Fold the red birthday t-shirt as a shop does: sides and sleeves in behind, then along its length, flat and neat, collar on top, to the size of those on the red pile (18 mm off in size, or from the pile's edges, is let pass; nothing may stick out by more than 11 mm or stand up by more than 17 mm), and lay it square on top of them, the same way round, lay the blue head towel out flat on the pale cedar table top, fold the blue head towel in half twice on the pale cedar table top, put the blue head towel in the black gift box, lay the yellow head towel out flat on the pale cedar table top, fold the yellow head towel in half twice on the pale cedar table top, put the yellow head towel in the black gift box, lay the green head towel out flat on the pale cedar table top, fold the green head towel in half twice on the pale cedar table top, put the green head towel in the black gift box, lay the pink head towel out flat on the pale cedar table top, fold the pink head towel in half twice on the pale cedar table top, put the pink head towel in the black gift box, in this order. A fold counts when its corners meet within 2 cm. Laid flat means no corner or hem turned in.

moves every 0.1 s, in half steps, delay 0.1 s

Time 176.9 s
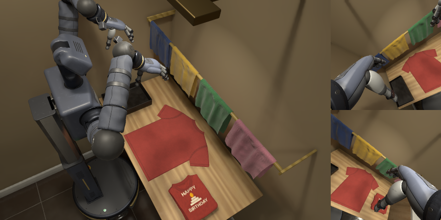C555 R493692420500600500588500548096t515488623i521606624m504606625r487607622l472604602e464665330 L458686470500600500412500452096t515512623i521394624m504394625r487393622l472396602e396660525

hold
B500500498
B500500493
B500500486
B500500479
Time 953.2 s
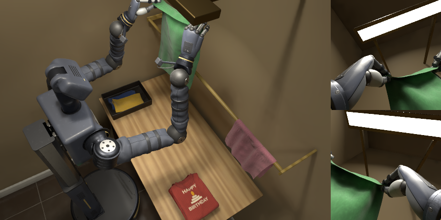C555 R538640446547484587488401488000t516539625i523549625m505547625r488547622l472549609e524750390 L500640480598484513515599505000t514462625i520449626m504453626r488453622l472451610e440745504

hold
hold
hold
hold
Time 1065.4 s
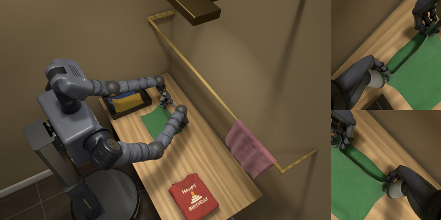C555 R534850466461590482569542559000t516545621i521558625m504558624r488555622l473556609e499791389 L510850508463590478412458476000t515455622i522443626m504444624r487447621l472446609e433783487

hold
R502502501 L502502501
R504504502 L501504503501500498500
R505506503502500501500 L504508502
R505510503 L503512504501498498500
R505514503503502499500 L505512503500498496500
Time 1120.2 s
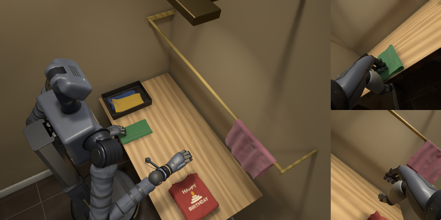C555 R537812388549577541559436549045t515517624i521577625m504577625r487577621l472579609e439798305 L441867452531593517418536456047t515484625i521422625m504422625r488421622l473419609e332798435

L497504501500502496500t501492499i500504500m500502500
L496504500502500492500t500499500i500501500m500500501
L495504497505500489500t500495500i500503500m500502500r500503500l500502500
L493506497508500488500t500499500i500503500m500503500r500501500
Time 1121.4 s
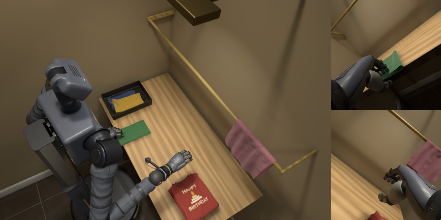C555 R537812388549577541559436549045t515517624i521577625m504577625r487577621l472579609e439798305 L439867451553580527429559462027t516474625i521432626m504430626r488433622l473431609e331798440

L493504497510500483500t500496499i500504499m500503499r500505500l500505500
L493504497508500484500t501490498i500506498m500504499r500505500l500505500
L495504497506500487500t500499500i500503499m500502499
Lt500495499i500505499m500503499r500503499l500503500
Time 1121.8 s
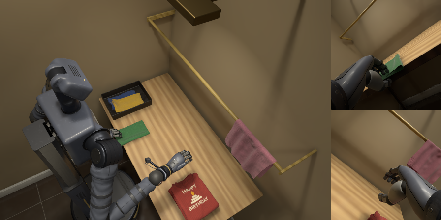C555 R537812388549577541559436549045t515517624i521577625m504577625r487577621l472579609e439798305 L438868450562572532437570466016t516467623i521436625m504434625r488438622l473436609e333800445

L500502500501500498500t499504501i500500501m500502500r500498499l500497500
Lt500497500i500502500r500502499l500501500
Lt500503501i500500501r500498500l500497500
Lt500500501i500502500m500503500r500501500l500501500
L498500499t500498499i500503499m500502499r500504500l500504500
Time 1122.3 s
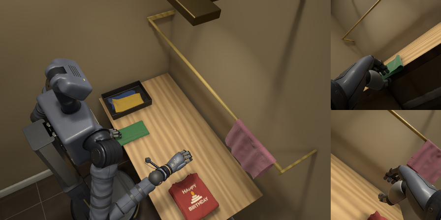C555 R537812388549577541559436549045t515517624i521577625m504577625r487577621l472579609e439798305 L438868450564570533438572467016t515468624i521437626m504436626r488437621l473436609e334801446

L498496499t500497500i500504499m500504499r500503500l500503500
L498494499t500497499m500502499r500505500l500504500
L497494501t501493498i500505499m500502499
L497494501t501487496i500508498m500503499l500502500
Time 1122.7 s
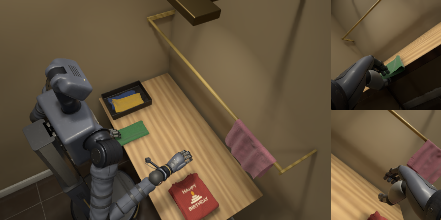C555 R537812388549577541559436549045t515517624i521577625m504577625r487577621l472579609e439798305 L438867450563570533438571467010t515465624i521440625m504438625r488442622l472440609e333800446

L498494499t501486495
L498494499i499506498m500503500r500501500l500501500
L496494498i499507498r500502500l500501500
hold
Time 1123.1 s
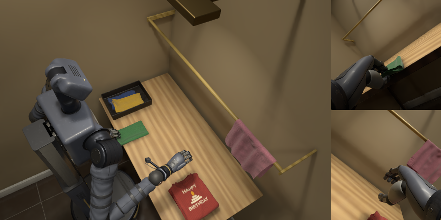C555 R537812388549577541559436549045t515517624i521577625m504577625r487577621l472579609e439798305 L437865450563570533438571467002t516458622i521442625m504441624r488443622l472442609e332799446

Lt501491497i500508498m500503499l500501500
Lt501490497l500502500
Li500508497r500502500
Lt501489496m501503499
Li499509497r500502500l500501500
Lm500504499
hold
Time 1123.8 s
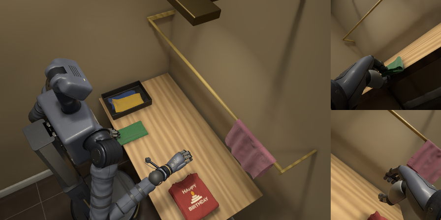C555 R537812388549577541559436549045t515517624i521577625m504577625r487577621l472579609e439798305 L437865449563570533438571467001t516458623i521442625m504442625r488446622l472444609e332799446

L502498501t501489496
L504494502498500504500t501488496l500501500
L507488503497500507500
L513478506495500511500i500510497r500502500
L517470510494500513500t501488495m501504498l500501500e484486473
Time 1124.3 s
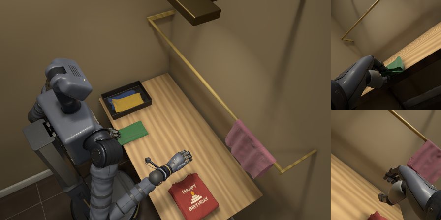C555 R537812388549577541559436549045t515517624i521577625m504577625r487577621l472579609e439798305 L438863450561573532436568466001t516458623i521442626m504442625r488446622l472445609e330798445

L522464510492500516500
L524460511491500520500i499511496
L524458511492500518500m500504499
L521462512492500516500e511486406
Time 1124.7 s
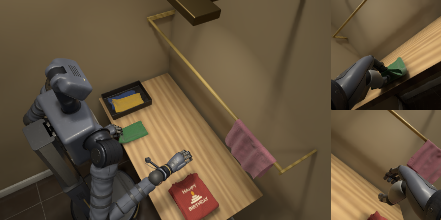C555 R537812388549577541559436549045t515517624i521577625m504577625r487577621l472579609e439798305 L442857452552581527428559462001t516458623i521442626m505443624r488448622l472446609e328795436

L522460515494500513500e515494434
L524456515496500509500e509508500
L526456514497500507500t501487495
L526460516497500507500
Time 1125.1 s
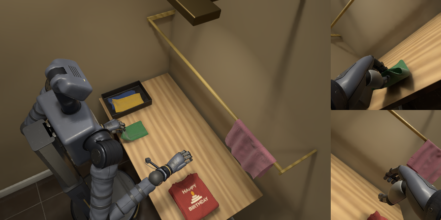C555 R537812388549577541559436549045t515517624i521577625m504577625r487577621l472579609e439798305 L447847454544587523423549459000t516458623i521443626m504443625r488448622l472446609e330796428

L526460516497500507500
L527460513497500507500
L527460513497500507500
L526460514496500509500
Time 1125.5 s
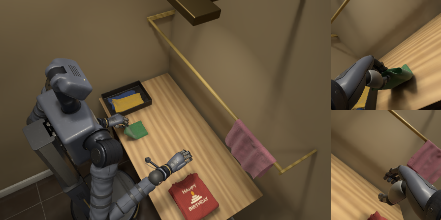C555 R537812388549577541559436549045t515517624i521577625m504577625r487577621l472579609e439798305 L452839458539590521421544458000t516458623i521443626m504443625r488448622l472446609e334801440

L528460515496500509500
L528460515495502506500
L527460517496500505500
L528460515497500505500
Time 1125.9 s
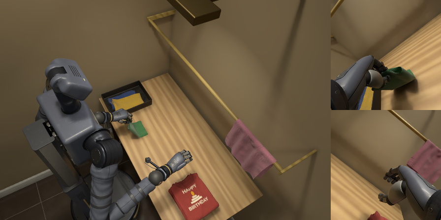C555 R537812388549577541559436549045t515517624i521577625m504577625r487577621l472579609e439798305 L457831461534592518418539457000t516458623i521443626m504443625r488448622l472446609e341805446

L528460515497500505500
L530460516e553520529
L531462519499500502500
L531462519499500502500
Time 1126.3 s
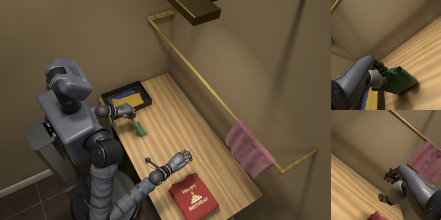C555 R537812388549577541559436549045t515517624i521577625m504577625r487577621l472579609e439798305 L463823464531594516417535456001t516458623i521443626m504443625r488448622l472446609e351810451

L531460519499500502500
L534460518499500502500
L534464518498500504500
L531466519
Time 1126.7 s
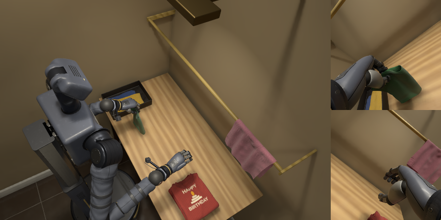C555 R537812388549577541559436549045t515517624i521577625m504577625r487577621l472579609e439798305 L470815468530594516417534456001t516458623i521443626m504443625r488448622l472446609e363814455

L530466521499500502500
L530466521499500502500e556500531
L528468520e551494548
L526472521e543492551
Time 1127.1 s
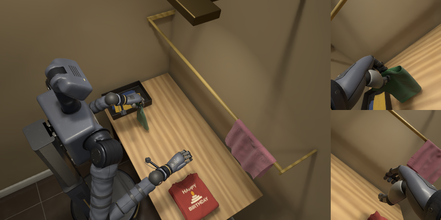C555 R537812388549577541559436549045t515517624i521577625m504577625r487577621l472579609e439798305 L477808472528595515416532456001t516458623i521443626m504443625r488448622l472446609e376815460

L522476524501502498500
L518476528
L513476535502504496500
L509476542502504496500
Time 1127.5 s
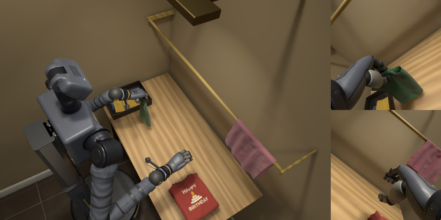C555 R537812388549577541559436549045t515517624i521577625m504577625r487577621l472579609e439798305 L482802477529595515416532457001t516458623i521443626m504443625r488448622l472446609e384813469

L506478549503504495500
L504480553
L501482549502502496500
L499486544502502496500
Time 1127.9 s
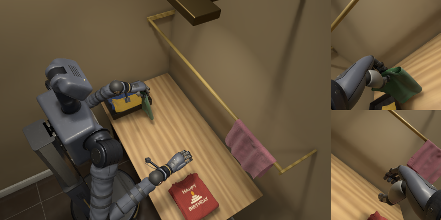C555 R537812388549577541559436549045t515517624i521577625m504577625r487577621l472579609e439798305 L484797489532594515416535460001t516458623i521443626m504443625r488448622l472446609e385810478

L499490535502502496500
L499492526
L500496515
L501498507
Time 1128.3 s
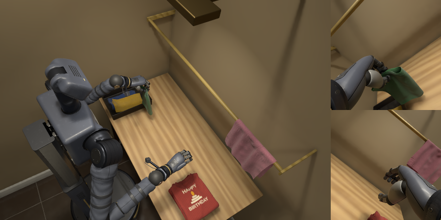C555 R537812388549577541559436549045t515517624i521577625m504577625r487577621l472579609e439798305 L483795495534593516416537461001t516458623i521443626m504443625r488448622l472446609e383808481

hold
hold
L498500499
hold
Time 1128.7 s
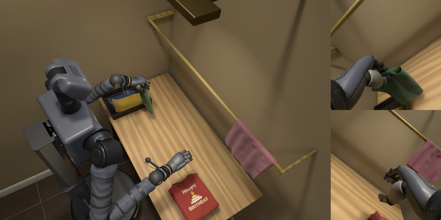C555 R537812388549577541559436549045t515517624i521577625m504577625r487577621l472579609e439798305 L484795496534593516416537461001t516458623i521443626m504443625r488448622l472446609e383808481

hold
hold
hold
hold
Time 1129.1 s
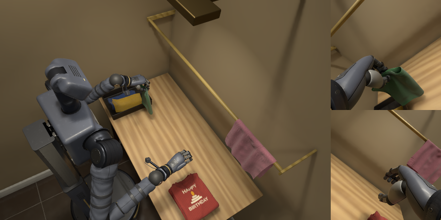C555 R537812388549577541559436549045t515517624i521577625m504577625r487577621l472579609e439798305 L483795496534593516416537461001t516458623i521443626m504443625r488448622l472446609e383808481

hold
hold
hold
hold
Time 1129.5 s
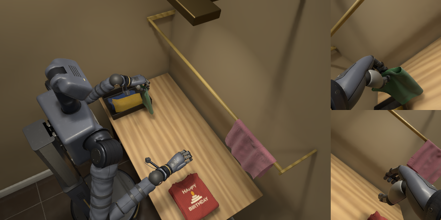C555 R537812388549577541559436549045t515517624i521577625m504577625r487577621l472579609e439798305 L483795496534593516416537461001t516458623i521443626m504443625r488448622l472446609e383808481

hold
hold
hold
hold
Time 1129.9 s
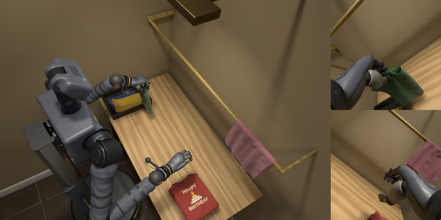C555 R537812388549577541559436549045t515517624i521577625m504577625r487577621l472579609e439798305 L483795496534593516416537461001t516458623i521443626m504443625r488448622l472446609e383808481

hold
hold
hold
L497500505
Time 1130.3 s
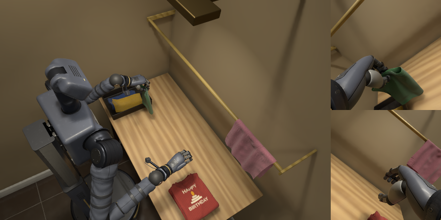C555 R537812388549577541559436549045t515517624i521577625m504577625r487577621l472579609e439798305 L483795496534593516416537461001t516458623i521443626m504443625r488448622l472446609e383808481

L497498512500502500500
L496498518
L493496525
L492498532500502500500
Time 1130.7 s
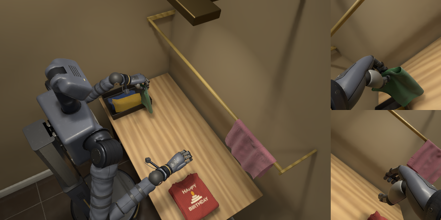C555 R537812388549577541559436549045t515517624i521577625m504577625r487577621l472579609e439798305 L483794499534593516415537462001t516458623i521443626m504443625r488448622l472446609e382808483

L489498537
L489498539500502500500
L489498539500502500500
L489498537
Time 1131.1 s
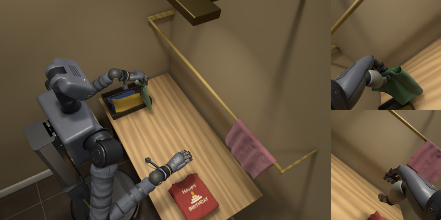C555 R537812388549577541559436549045t515517624i521577625m504577625r487577621l472579609e439798305 L480794506534593515415537463001t516458623i521443626m504443625r488448622l472446609e379805487

L488498536500502500500
L488498536
L487498538500502500500
L489500539
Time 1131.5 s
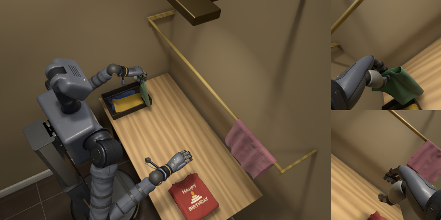C555 R537812388549577541559436549045t515517624i521577625m504577625r487577621l472579609e439798305 L478794514534593514414537464001t516458623i521443626m504443625r488448622l472446609e375803491

L489500537500502500500
L488500536
L487500538501502498500
L484500539
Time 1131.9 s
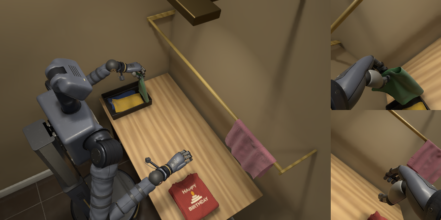C555 R537812388549577541559436549045t515517624i521577625m504577625r487577621l472579609e439798305 L475794523535593514414538466001t516458623i521443626m504443625r488448622l472446609e370799495

L483502541500502500500
L483502545
L483504545500502500500
L483504545
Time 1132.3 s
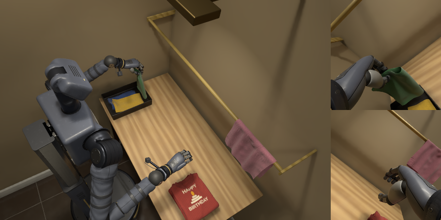C555 R537812388549577541559436549045t515517624i521577625m504577625r487577621l472579609e439798305 L472794532535593513414538466000t516458623i521443626m504443625r488448622l472446609e367797497

L483506541500502500500
L485506537
L487508533502502501500
L490508526
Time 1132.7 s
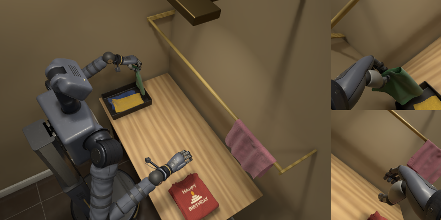C555 R537812388549577541559436549045t515517624i521577625m504577625r487577621l472579609e439798305 L468796541535593513413538468000t516458623i521443626m504443625r488448622l472446609e363793500

L493510519500502500500
L497518512
L498526508
L500532504
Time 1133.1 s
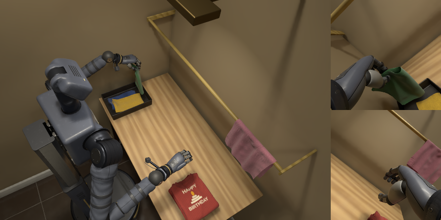C555 R537812388549577541559436549045t515517624i521577625m504577625r487577621l472579609e439798305 L467799544535593513413538469000t516458623i521443626m504443625r488448622l472446609e362793500

L500532504
L501526503
L500518500
hold
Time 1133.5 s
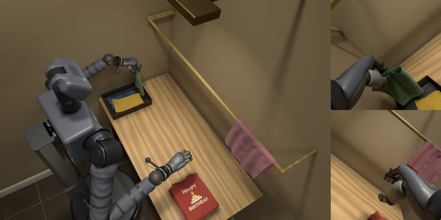C555 R537812388549577541559436549045t515517624i521577625m504577625r487577621l472579609e439798305 L467805545535593513413538469000t516458623i521443626m504443625r488448622l472446609e362794499

hold
hold
hold
hold
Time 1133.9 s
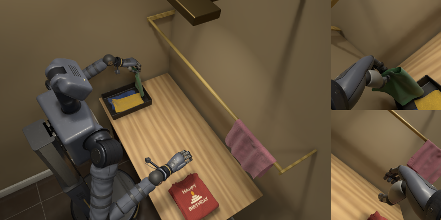C555 R537812388549577541559436549045t515517624i521577625m504577625r487577621l472579609e439798305 L467805545535593513413538469000t516458623i521443626m504443625r488448622l472446609e361794498

hold
hold
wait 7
L501502498
L503508499
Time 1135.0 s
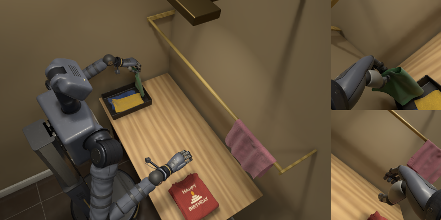C555 R537812388549577541559436549045t515517624i521577625m504577625r487577621l472579609e439798305 L467805545535593513413538469000t516458623i521443626m504443625r488448622l472446609e361794498

L503514499
L501518498
L498522495500498500500
L485522489500496500500
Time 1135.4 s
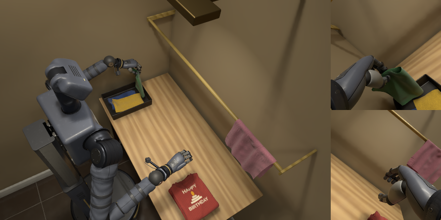C555 R537812388549577541559436549045t515517624i521577625m504577625r487577621l472579609e439798305 L468809544535593513413537469000t516458623i521443626m504443625r488448622l472446609e361795497

L473522483500496500500
L465522479500496500500
L465520481500494500500
L466520482500494500500
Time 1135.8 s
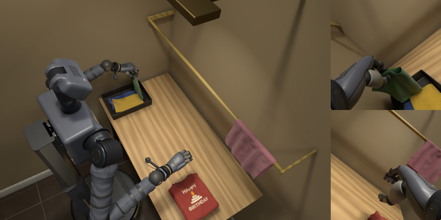C555 R537812388549577541559436549045t515517624i521577625m504577625r487577621l472579609e439798305 L462813541535593514414538466000t516458623i521443626m504443625r488448622l472446609e356797493

L468522483500496500500
L468526483500496500500
L469528486500496500500
L472530485501496498500
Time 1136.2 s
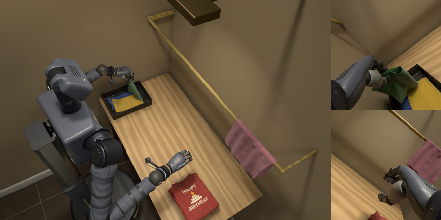C555 R537812388549577541559436549045t515517624i521577625m504577625r487577621l472579609e439798305 L454819537535593515415538462000t516458623i521443626m504443625r488448622l472446609e348798484

L472530485
L472532485500496500500
L473532487500496500500
L473532487501496498500
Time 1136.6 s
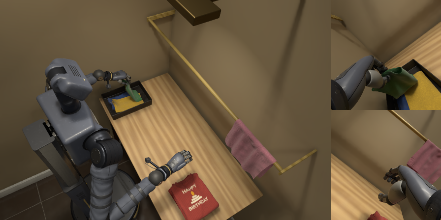C555 R537812388549577541559436549045t515517624i521577625m504577625r487577621l472579609e439798305 L448826534535592517417539460000t516458623i521443626m504443625r488448622l472446609e342799478

L473532487e481504465
L473532487501498498500e482502467
L473532487501498498500e480498473
L473534487501496498500e478494476
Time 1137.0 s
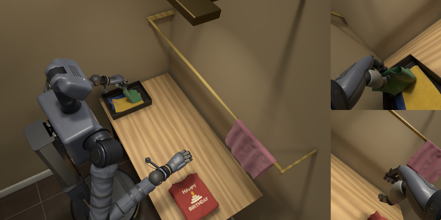C555 R537812388549577541559436549045t515517624i521577625m504577625r487577621l472579609e439798305 L443833531536592518418540459000t516458623i521443626m504443625r488448622l472446609e338799471

L475534488e480494477
L475534488501498498500e481492480
L475532488503498499500e480490482
L474534486502498496500e475486486
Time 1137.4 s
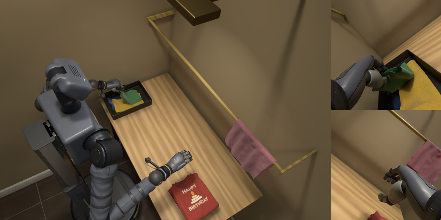C555 R537812388549577541559436549045t515517624i521577625m504577625r487577621l472579609e439798305 L438839529537591519419542458000t516458623i521443626m504443625r488448622l472446609e335798467

L473532487502500496500e475484493
L476528489502500496500e478482499
L480524491
L485520493501500498500
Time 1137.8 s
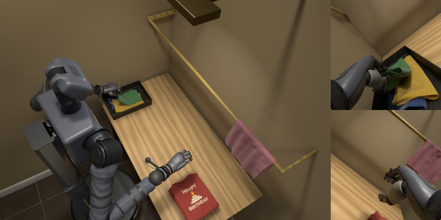C555 R537812388549577541559436549045t515517624i521577625m504577625r487577621l472579609e439797305 L432846526539590521421544458000t516458623i521443626m504443625r488448622l472446609e329793466

L491512496
L495506497
hold
hold
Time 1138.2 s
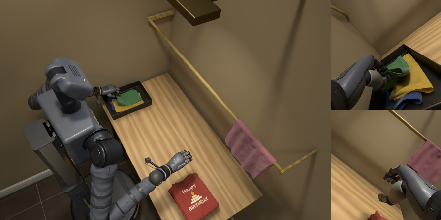C555 R537812388549577541559436549045t515517624i521577625m504577625r487577621l472579609e439797305 L431848525540589521421545458000t516458623i521443626m504443625r488448622l472446609e328792466

hold
hold
hold
L502500501501500498500
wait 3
